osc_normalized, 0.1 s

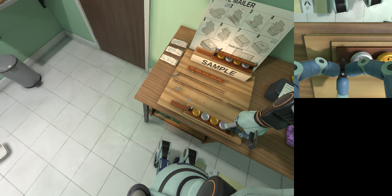R 243 -114 71, -1 0 -100, 67 75 0, 10, tips 0 -13 132, 11 6 132, -11 6 132. Base. Camera 37 228 615, 39 12 -91, 29 -96 0

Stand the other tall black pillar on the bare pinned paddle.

[0.000, 0.000, -0.016, 0.000, 0.000, 0.000, 1.00, 0.000, 0.000, 0.000, 0.000, 0.000, 0.000, 0.000, 0.000, 0.000, 0.000, 0.000, 0.000]
